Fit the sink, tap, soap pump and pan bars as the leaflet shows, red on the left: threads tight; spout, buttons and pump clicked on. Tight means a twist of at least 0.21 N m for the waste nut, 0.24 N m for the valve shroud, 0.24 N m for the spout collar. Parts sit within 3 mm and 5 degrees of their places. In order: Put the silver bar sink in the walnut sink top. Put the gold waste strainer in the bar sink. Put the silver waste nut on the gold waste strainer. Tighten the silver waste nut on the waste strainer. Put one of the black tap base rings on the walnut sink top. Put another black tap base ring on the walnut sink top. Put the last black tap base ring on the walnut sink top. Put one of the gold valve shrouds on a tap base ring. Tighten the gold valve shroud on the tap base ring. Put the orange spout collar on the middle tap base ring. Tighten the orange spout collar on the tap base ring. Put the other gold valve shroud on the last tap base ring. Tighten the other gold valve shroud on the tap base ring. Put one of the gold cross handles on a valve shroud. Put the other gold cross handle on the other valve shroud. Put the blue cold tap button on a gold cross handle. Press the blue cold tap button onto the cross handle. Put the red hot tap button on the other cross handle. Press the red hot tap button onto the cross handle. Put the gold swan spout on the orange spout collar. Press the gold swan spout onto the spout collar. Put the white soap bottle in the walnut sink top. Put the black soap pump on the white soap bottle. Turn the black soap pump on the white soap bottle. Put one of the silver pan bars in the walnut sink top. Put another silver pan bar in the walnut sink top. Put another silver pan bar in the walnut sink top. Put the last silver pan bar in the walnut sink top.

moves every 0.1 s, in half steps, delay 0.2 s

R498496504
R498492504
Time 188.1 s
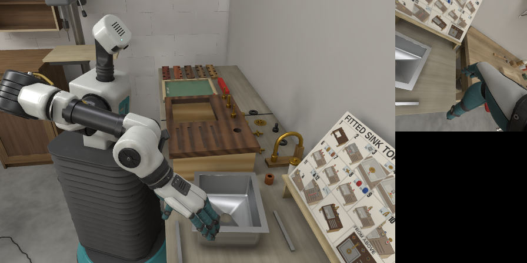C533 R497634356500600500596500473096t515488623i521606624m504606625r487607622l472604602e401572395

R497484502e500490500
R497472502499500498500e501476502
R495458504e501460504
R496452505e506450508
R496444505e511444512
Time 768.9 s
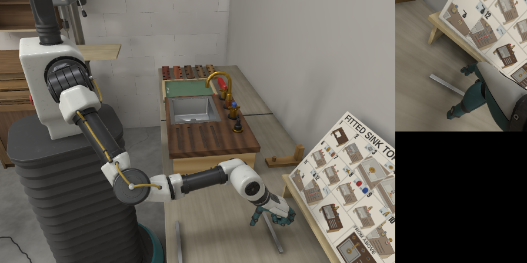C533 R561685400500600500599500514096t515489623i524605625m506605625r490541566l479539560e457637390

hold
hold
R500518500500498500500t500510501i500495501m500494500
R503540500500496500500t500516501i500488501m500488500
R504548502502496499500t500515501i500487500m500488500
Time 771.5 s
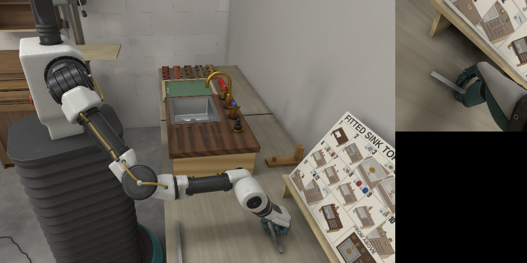C533 R564697400500600500599500516015t515532624i524561625m506562625r490540566l478539559e460640397

Rt500501500i500495500m500495500
Rt500503499i500498499m500499499
Rt501511496i499495497m500496497r500500498l500500498
Rt502519493i498493497m500494496r500500497l501500497
Rt502520493i498492497m499492497r500500497
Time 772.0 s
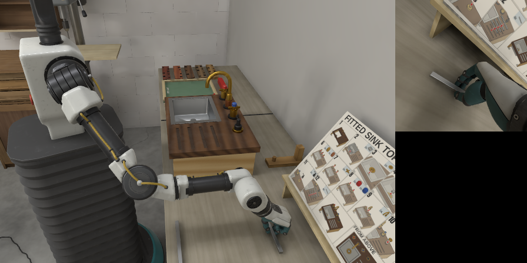C533 R564696400500600500599500516009t515533625i524557626m506557625r490540566l478539559e460640397

Ri498491497m499492497r500500497l501501497
Rr500500497
Rt502517494r500500497l500500498
Rr500500497l500500498
hold
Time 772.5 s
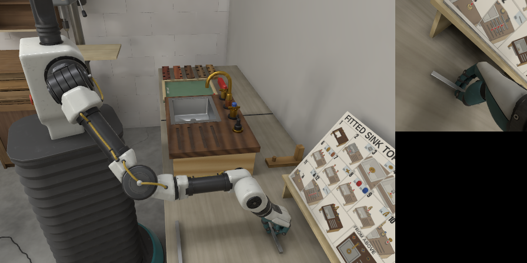C533 R564697400500600500599500516007t515536624i523558625m506558625r490540561l479540555e460640397

Rm500492496r500501498l500501498
R498490501
R498478501
R498456501r499501499l500501499
R496434501
R495410504500498500500
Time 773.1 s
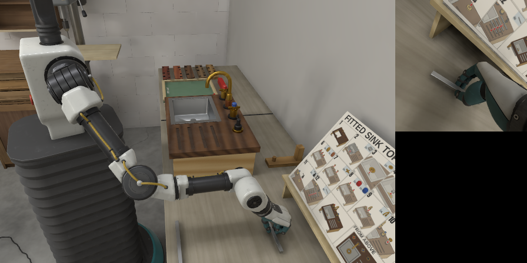C533 R564696400500600500599500516007t515536624i523557625m507558625r490541558l479541552e460640397

R493388510r500501499
R489378528500494500500
R477382553500490500500
R466400578500486500500
R458424600500484500500
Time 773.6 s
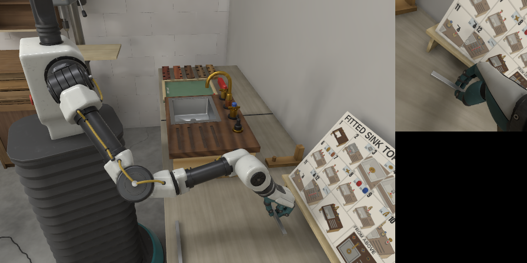C533 R563674402500600500598500517007t515536624i523557625m507558625r490542556l478542551e459634388

R456448614501482502500
R453464621501480502500
R453472623500478500500
R451476625500478500500
R451476625500478500500
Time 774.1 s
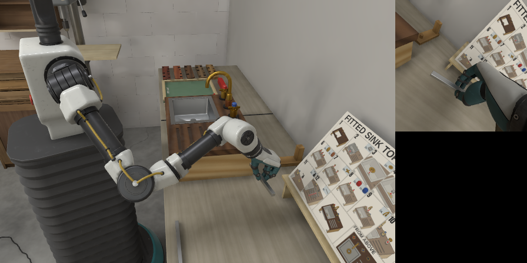C533 R554657426500600500595500531007t515536624i523557625m507558625r490542556l478542551e460636391

R450474623500478500500
R452474622500478500500
R452474622501478502500
R452474619501480502500
R454476615500480500500
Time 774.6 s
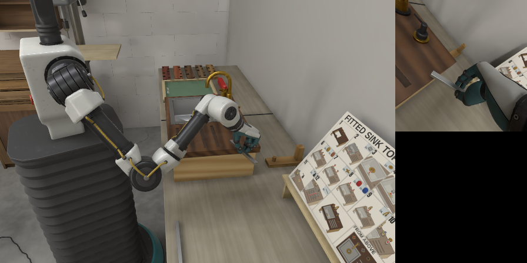C533 R542652456501600500588499548007t515536624i523557625m507558625r490542556l478542551e460648418

R459478599500482500500
R468482574500486500500
R479486546
R488492521
hold
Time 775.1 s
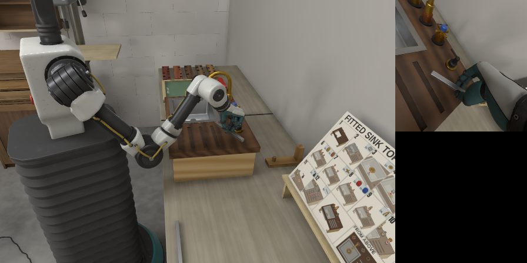C533 R532648481500600500579500561007t515536624i523558625m507558625r490542556l478542551e456650448

hold
hold
B500505495
B501515486
B503527475
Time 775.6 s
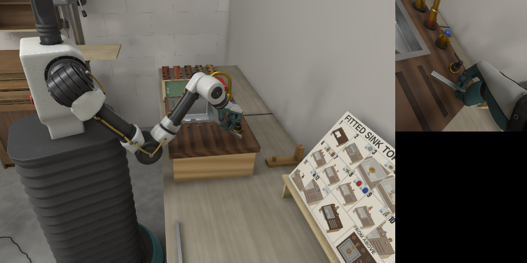C533 R531647484500600500579500562007t515536624i523558625m507558625r490542556l478542551e455650452

B505537466
B506547457
B507555449
B508560444
B509564440
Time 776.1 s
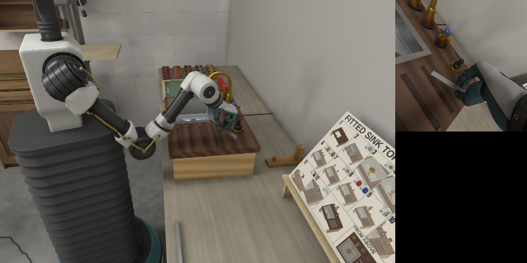C533 R526647484500600500585500553007t515536624i523558625m507558625r490542556l478542551e447650461

B510566438
B510566437
B509563440
B508560444
B507553451
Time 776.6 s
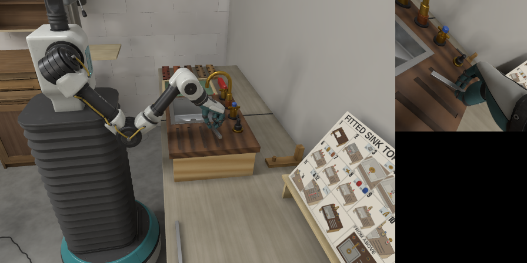C533 R515647486501600500594499533007t515536624i523558625m507558625r490542556l478542551e434650480

B506545457
B505536466
B503526476
B501514487
hold
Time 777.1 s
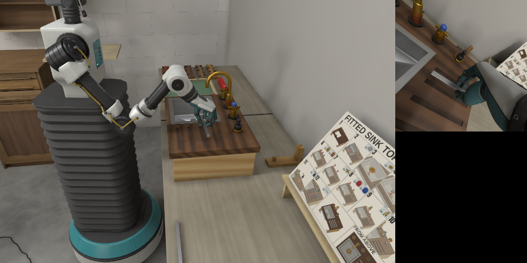C533 R508647489500600500599500516007t515536624i523558625m507558625r490542556l478542551e427650497

hold
hold
R500496503500498500500
hold
hold
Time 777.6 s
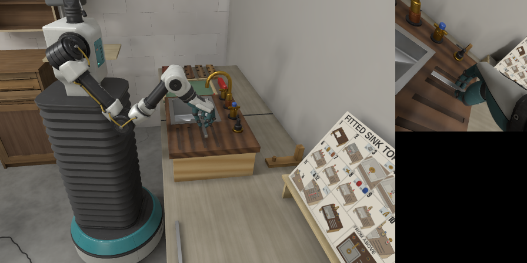C533 R507647488500600500599500514007t515536624i523557625m507558625r490542556l478542551e426650499

hold
hold
hold
R497516500
R497534500
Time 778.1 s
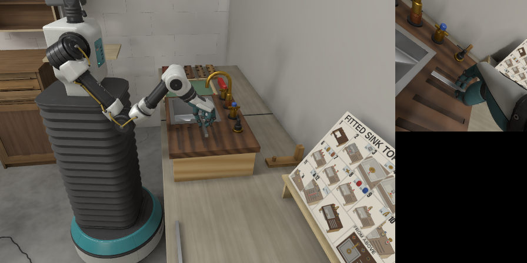C533 R507647489500600500599500515007t515536624i523557625m507558625r490542556l478542551e426650499

R496546501500502500500
R498538501
R497522502
R500506503
hold
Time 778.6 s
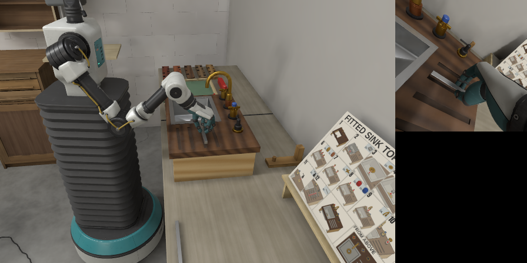C533 R507655489500600500599500514007t515536624i523557625m507558625r490542556l478542551e421653499

hold
hold
R494500502
R494504502
R494506502
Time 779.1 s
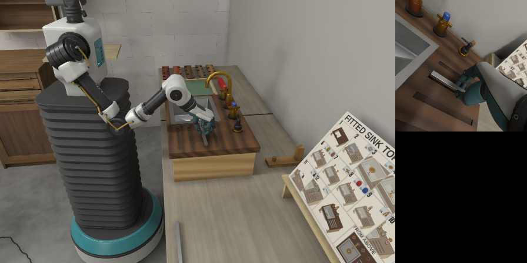C533 R507657489501600500599499514007t515536624i523558625m507558625r490542556l478542551e421653499

R498502501
R500502503
R501500502
R500500503
R500500503
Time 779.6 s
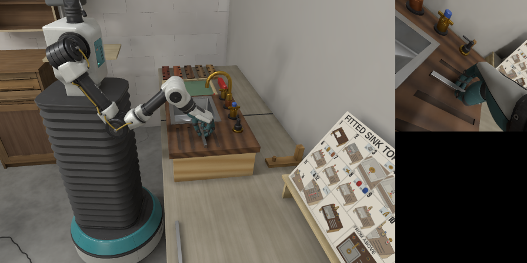C533 R507659489500600500599499514007t515536624i523558625m507558625r490542556l478542551e419654499

hold
hold
hold
Rt501509497i499495498m499496498
R497494502t500501500i500499500m500499500
R497486502t500498500i500502500m500502500
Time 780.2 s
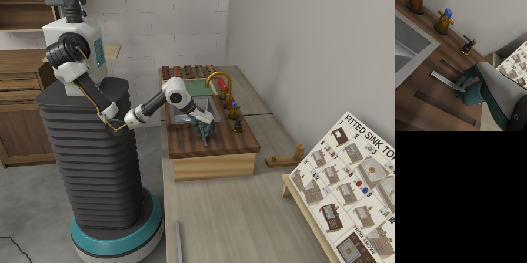C533 R507659489501600500599499514007t515536624i523557625m507558625r490542556l478542551e419654499

R498476501t500496500i500504500m500504500
R498458497i500505500m500505500
R496446488t500497500i500505500r500499504l500499503
R487442452t500498500m500503500
R479450413r500497504l501497504
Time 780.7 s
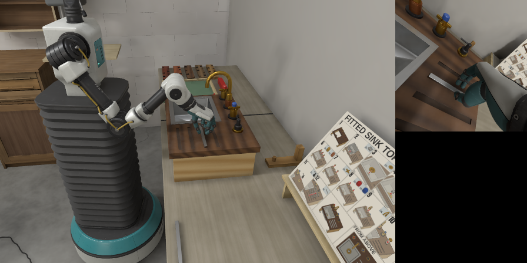C533 R507654488501600500599499514016t515531624i523562625m506562625r490542556l478542551e421653499

R471468382r500499505l501499504
R468484369l501499504
R466494365r500501503
R467496367r500500502l500500502
R469496366r500500502
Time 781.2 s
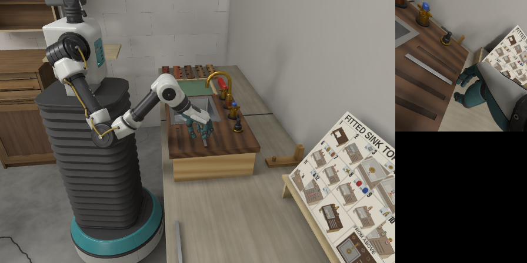C533 R502646463500600500599500514019t515530624i523564625m506564625r490540564l479539558e417647470

R469496366l500500501
R467494364
R467494364
R470496365
R470502365
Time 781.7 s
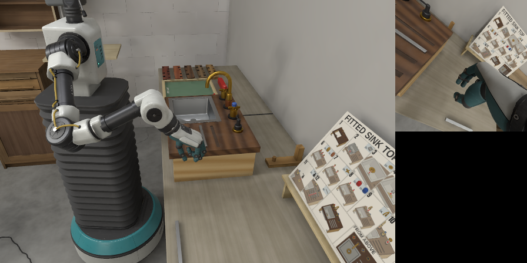C533 R494647430500600500599500514019t515530624i523564625m506564625r490540566l479539559e397626436

R471522372
R472546383
R477584410
R485610441
R494626472
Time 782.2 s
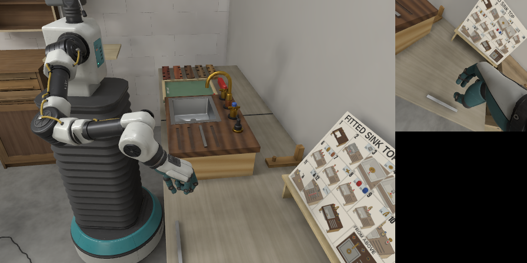C533 R488653397501600501599499514019t515530624i523564625m506564625r490540566l479539559e393614429

R498622494
R499600506
R498568507
R498532504
hold
